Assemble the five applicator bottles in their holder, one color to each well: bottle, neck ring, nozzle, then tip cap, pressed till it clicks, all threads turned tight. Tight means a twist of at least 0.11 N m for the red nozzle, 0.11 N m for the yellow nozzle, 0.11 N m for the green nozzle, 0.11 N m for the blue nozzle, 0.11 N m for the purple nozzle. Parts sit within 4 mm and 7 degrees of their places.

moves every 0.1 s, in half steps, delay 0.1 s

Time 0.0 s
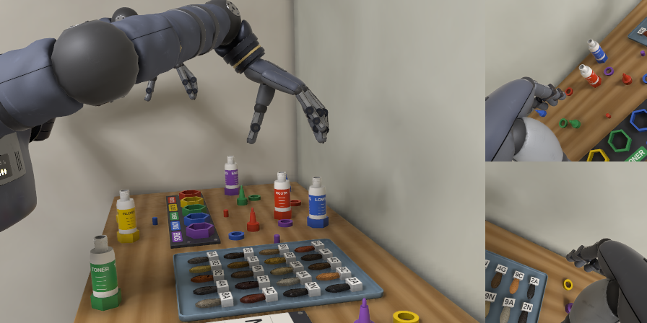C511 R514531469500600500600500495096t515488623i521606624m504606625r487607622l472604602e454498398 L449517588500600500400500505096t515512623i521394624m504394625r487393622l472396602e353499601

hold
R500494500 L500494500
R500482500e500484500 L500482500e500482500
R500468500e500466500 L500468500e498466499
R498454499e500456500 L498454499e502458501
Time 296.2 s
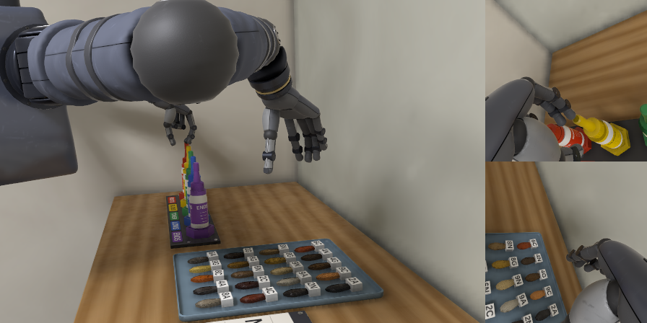C511 R513541466500600500558500581096t515488623i521606624m504606625r487607622l472604602e483497367 L451550610500600500416500446030t515476625i524430625m507431625r490460565l478461558e350492603

L500516500
L498520499
L496526499
L496532499
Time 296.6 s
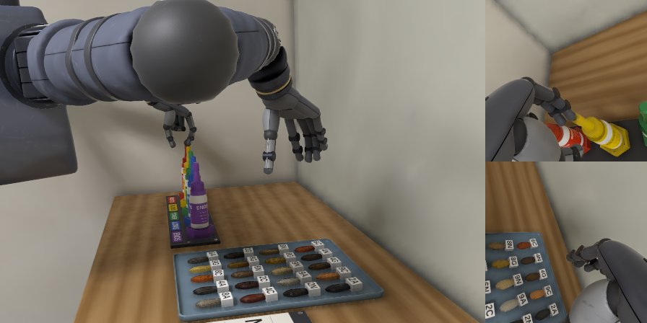C511 R513541465500600500558500581096t515488623i521606624m504606625r487607622l472604602e483497367 L451551610502600501416502446030t515476625i523432625m507431625r490460566l478461560e350492603

L496538500
L494544500
Li501497502
L492542499
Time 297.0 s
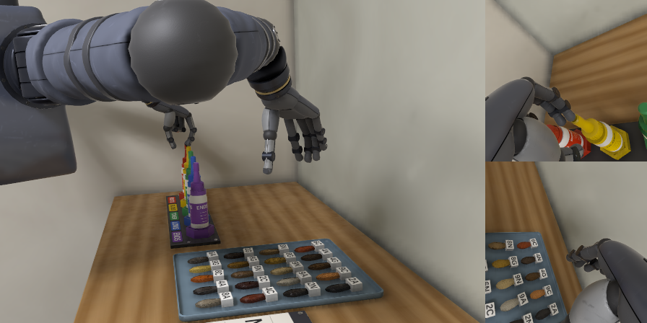C511 R513541465500600500558499581096t515488623i521606624m504606625r487607622l472604602e483497367 L451551610504600502416505446029t515476625i523433624m507431625r490460566l478461560e349493603

Li501496503
Li502496503
L494542500i502495503
L494532500
L496518500i502494502
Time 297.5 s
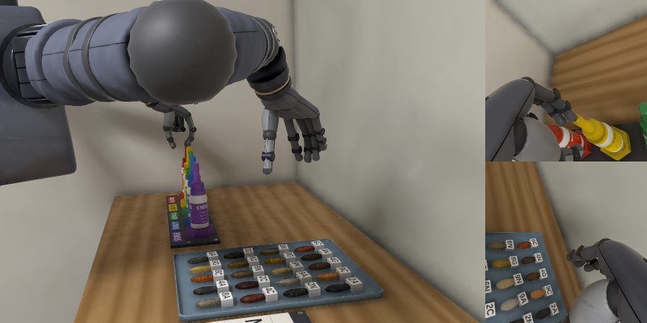C511 R513541465500600500558499581096t515488623i521606624m504606625r487607622l472604602e483497367 L451551610505600502416505446029t515476625i523433625m507431625r490460566l478461560e349493603

L497504501
L500490500
L480476496
L452462490i499500499
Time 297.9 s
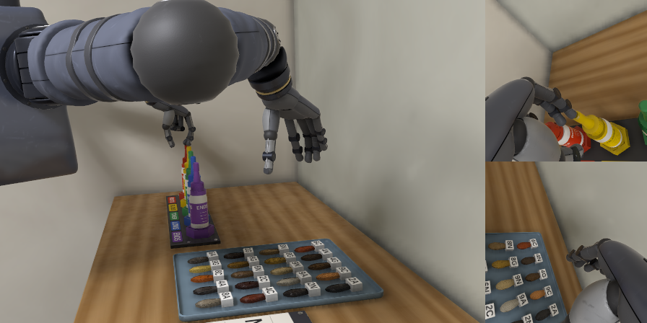C511 R513541466500600500558500581096t515488623i521606624m504606625r487607622l472604602e483497367 L450549610500600500416501446032t515476625i525428627m507431625r490460566l478461560e348492603

L426454486i499503499
L415450486i499503499
L413448488
L415450486
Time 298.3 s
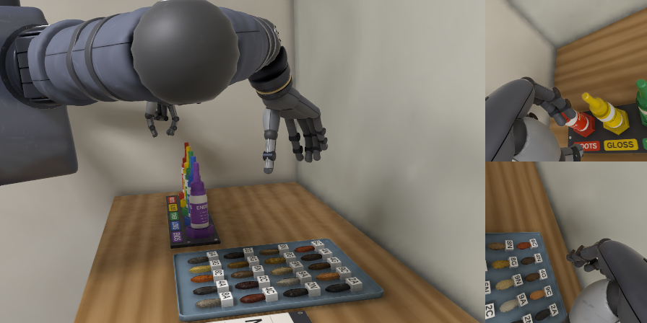C511 R513541466500600500558500581096t515488623i521606624m504606625r487607622l472604602e483497367 L435539608500600501416501446030t515476625i524430626m507431625r490460566l478461560e331493597

L424456486
L436462488
L460474493
L484490498
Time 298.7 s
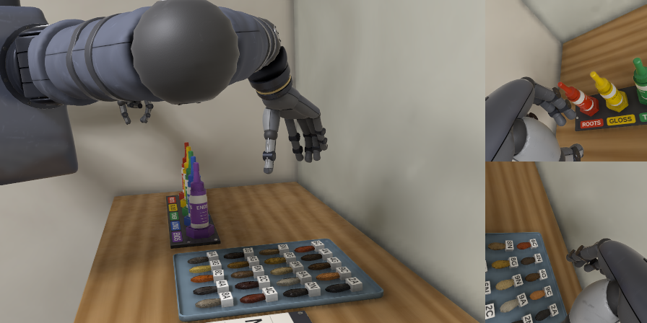C511 R513541466500600500558500581096t515488623i521606624m504606625r487607622l472604602e483497367 L419530605500600500416501446030t515476625i524430626m507431625r490460566l478461560e318496591

hold
hold
hold
hold
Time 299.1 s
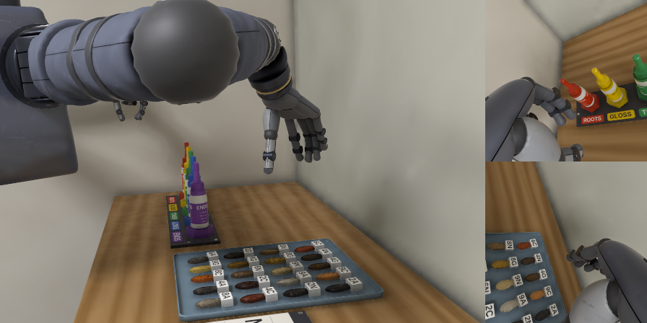C511 R513541466500600500558500581096t515488623i521606624m504606625r487607622l472604602e483497367 L418530605500600500416500446030t515476625i524430626m507431625r490460566l478461560e318496591

hold
L501500498
L501500498
hold
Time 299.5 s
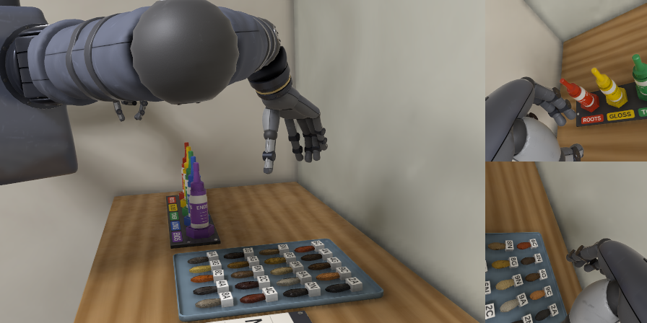C511 R513541466500600500558500581096t515488623i521606624m504606625r487607622l472604602e483497367 L418530605500600500416500446030t515476625i524430626m507431625r490460566l478461560e318496591

hold
hold
hold
hold
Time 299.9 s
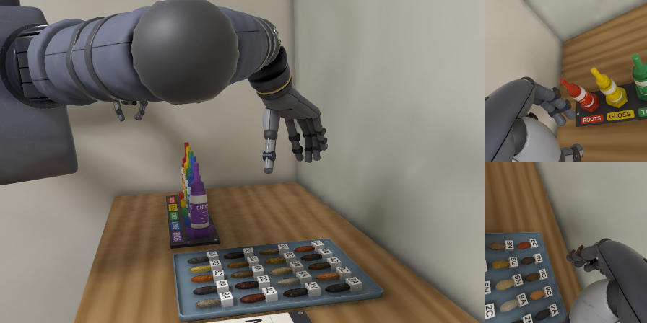C511 R513541466500600500558500581096t515488623i521606624m504606625r487607622l472604602e483497367 L418530605500600500416500446030t515476625i524430626m507431625r490460566l478461560e318496591

hold
hold
hold
hold
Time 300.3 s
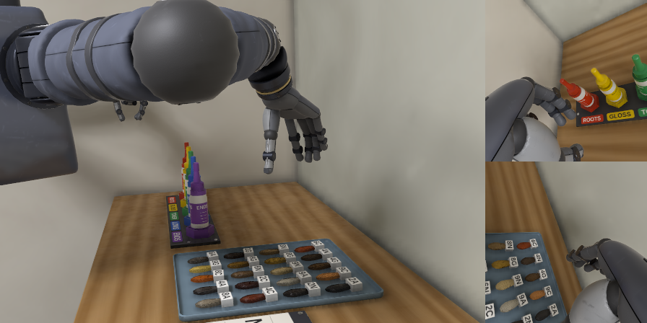C511 R513541466500600500558500581096t515488623i521606624m504606625r487607622l472604602e483497367 L418530605500600500416500446030t515476625i524430626m507431625r490460566l478461560e318496591

done
